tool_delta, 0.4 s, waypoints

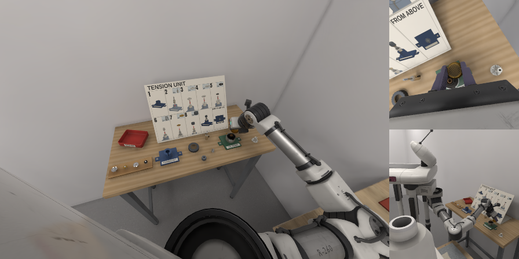R 212 472 483, -3 83 55, 100 0 5, 32. Base. Head 21 45. Camera 555, 0 71 71, 100 0 0

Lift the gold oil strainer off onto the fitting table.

R564573559485500521469
